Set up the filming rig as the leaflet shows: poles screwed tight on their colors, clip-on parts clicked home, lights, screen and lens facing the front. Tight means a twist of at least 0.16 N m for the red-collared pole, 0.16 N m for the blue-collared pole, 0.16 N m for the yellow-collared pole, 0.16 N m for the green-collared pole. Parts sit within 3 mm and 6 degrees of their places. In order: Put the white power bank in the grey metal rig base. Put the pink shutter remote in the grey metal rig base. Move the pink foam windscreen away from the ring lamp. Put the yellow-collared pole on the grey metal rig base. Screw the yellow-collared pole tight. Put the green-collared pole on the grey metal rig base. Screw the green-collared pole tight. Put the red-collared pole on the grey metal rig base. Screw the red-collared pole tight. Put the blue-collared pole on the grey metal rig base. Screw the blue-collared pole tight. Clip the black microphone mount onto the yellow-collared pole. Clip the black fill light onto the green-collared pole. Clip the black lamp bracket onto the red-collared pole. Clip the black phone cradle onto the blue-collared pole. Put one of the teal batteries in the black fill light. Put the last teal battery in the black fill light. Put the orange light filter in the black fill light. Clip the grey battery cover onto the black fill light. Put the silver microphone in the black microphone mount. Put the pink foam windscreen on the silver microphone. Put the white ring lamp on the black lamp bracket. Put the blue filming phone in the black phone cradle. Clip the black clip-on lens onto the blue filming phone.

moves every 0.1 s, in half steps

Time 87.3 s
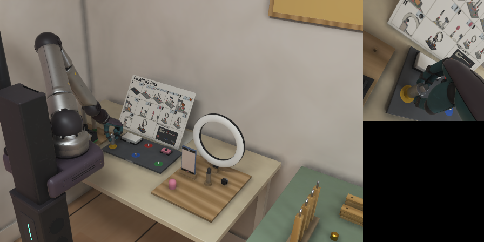C528 R419740658501600498562501578020t515527625i524564626m507560625r490541566l479539560e374608613

Rt502520494i499492497m499494497r500500497l500500497
R496494502503494501500t503523493i499490497m499492496
Rr500500497l501500497
Ri498490497m500491496r499500497
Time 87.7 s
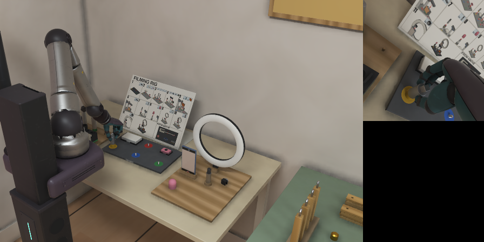C528 R418740658500600500555500583016t514530624i524563626m506560625r491541563l479539557e381606614

Rl500500498
Rr500500497l500500498
R498494501501508502500
R500496500500536500500r500501497l500501498
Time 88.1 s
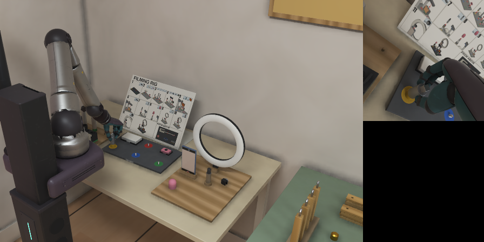C528 R418739658500600500557500582016t514530624i524563626m506560625r490540560l479540554e380606614

R500498500500566500500
R500498500500588500500
R499496503503602501500m500492497r500501498l500501498e261666443
R497494504504608498500
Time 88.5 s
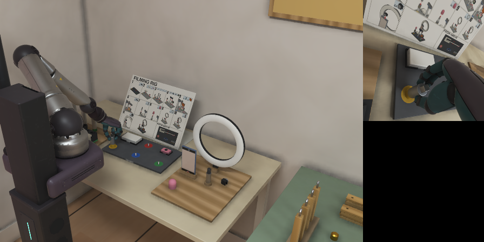C528 R418740658499600499590502543016t514530625i524563625m506559624r490542557l478541552e350621609

R498494505504620498500
R498494505503632496500t504522493r499501499
R500494504501640497500
R502494504499644498500
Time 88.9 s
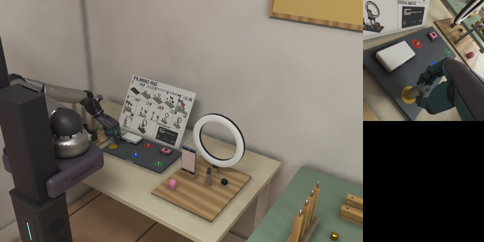C528 R417740658499600500595501468016t512530624i524563625m506560625r490543556l478541551e333650606

R504494503499646498500t507522493
R504494503499648498500
R505494502500648500500e608516588
R504494500500646500500
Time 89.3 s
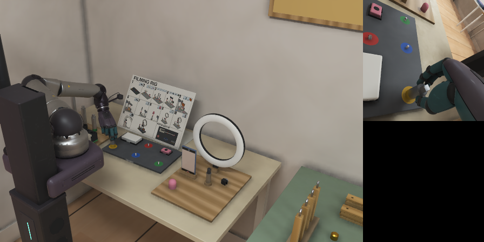C528 R417740658500600500537500407016t512531624i524563625m506560625r489543556l478541551e347657620

R506494499500616500500
R506494499498570501500t508520494
Rt504510497i499495498m500496498
Rt500499500i500501500m500501500
